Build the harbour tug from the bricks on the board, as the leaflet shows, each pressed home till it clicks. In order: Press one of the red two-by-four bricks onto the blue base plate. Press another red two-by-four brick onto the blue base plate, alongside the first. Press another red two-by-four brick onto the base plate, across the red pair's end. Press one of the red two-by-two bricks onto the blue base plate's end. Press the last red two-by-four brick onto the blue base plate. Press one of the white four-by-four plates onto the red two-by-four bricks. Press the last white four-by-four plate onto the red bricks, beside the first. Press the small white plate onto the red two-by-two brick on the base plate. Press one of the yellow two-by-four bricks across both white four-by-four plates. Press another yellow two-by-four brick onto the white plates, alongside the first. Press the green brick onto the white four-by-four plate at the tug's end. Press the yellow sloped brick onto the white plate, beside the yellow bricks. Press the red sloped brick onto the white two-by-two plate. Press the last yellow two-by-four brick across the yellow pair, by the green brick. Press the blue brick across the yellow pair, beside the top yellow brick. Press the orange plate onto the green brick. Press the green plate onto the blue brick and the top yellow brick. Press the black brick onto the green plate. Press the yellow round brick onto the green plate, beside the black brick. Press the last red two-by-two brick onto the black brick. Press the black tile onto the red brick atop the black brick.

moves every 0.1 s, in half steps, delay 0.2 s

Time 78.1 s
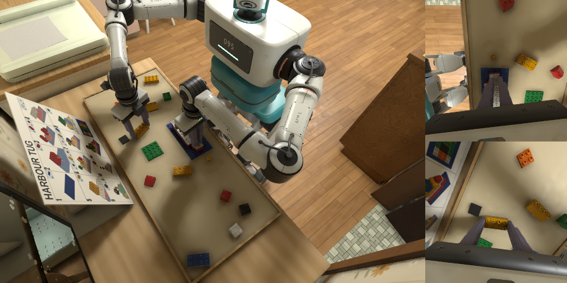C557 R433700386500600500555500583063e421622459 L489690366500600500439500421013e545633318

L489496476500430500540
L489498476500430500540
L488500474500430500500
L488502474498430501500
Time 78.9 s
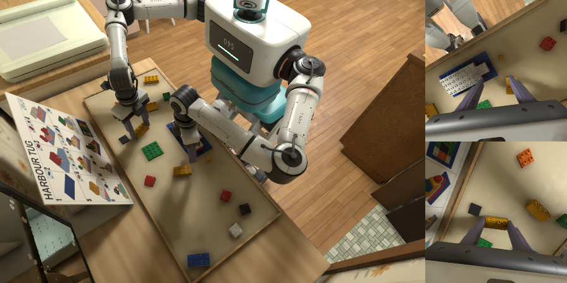C557 R433700386500600500555500583063e421622459 L483689355500600500540500408074e547633317

R500482500 L489502476500430500500e500494500
R504464499500498500500 L489502476500430500500
R519458501500484500500 L489504476498430501500
R536462502502468499500 L487506477498432501500
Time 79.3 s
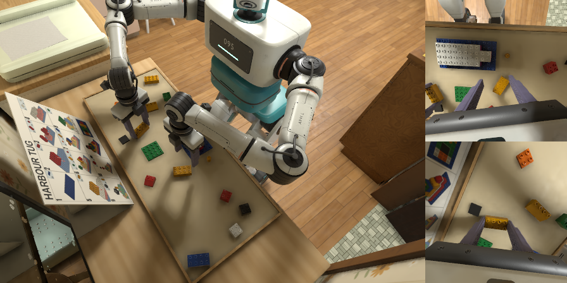C557 R433698386500600500555500583063e421620459 L481689350500600501582500442074e547632317

R561468502502452499500 L487510477500432500500
R580474503500440500500 L489514478500434500500
R590480502500436500500 L493518485500446500500
R593486503502436499500 L495522491500464500500
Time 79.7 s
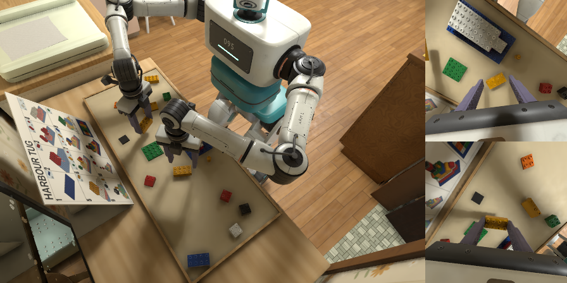C557 R441690386500600500535500594063e421617458 L478691345500600500599500485074e547633317

R593490503501436498500 L498516494500482500500
R591494504499436498500 L499508498
R589496502500440500500
R582500502502444499500
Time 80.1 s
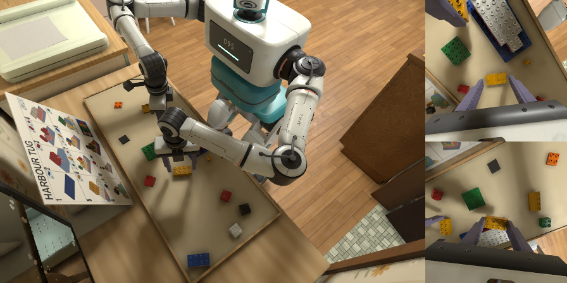C557 R461687387500600500486500599063e424615452 L477695343500600501599500514074e547635317

R565506501501456498500
R546510501499470498500
R523512501
R506514500500496500500e501500498
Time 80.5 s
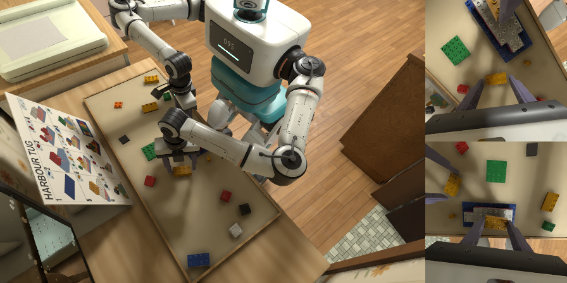C557 R479687387500600500447499585063e429616443 L477695343500600501599500514074e547635317

R500512500
R500508500
hold
R498502501
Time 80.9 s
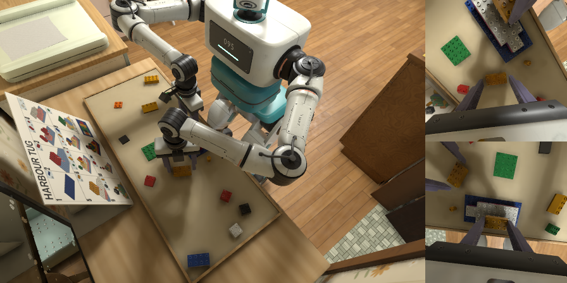C557 R482689387500600500442500581063e430616441 L477695343500600501599500514074e547635317

hold
R500502500
hold
hold
